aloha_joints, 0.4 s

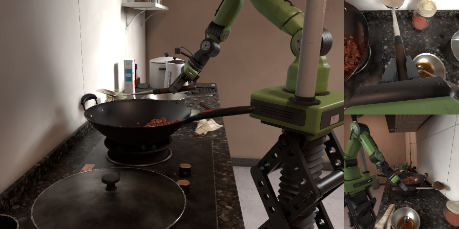R joints -8 47 5 114 -14 -18 138, 499 182 181, 51 39 -76, 74 -65 17, 27. Torso joints 319. Camera -541 1058 450, 74 -62 -27, -64 -77 1
[-0.138, 0.822, 0.094, 1.993, -0.239, -0.306, 2.413, 0.29, 0.319]

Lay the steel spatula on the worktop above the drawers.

[-0.156, 1.127, 0.138, 1.860, -0.230, -0.470, 2.526, 0.00, 0.319]
